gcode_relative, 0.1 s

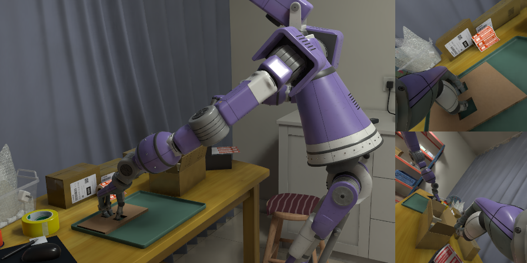R 468 -205 222, 25 52 -82, 36 74 57, 0, tips 15 42 123, 24 50 125, 6 50 125, -10 41 60. L 561 424 18, 0 0 -100, -100 10 0, 18, tips 15 -31 123, 24 -64 125, 6 -64 124, -10 -40 65. Base. Camera -400 1697 682, 43 -87 -24, -90 -44 -3

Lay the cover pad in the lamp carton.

T2 G91 G1 X0.0 Y0.0 Z0.8 A0.0 B0.0 C0.0 S2.4
T2 M100 (ring) 0.0 0.0 -1.8
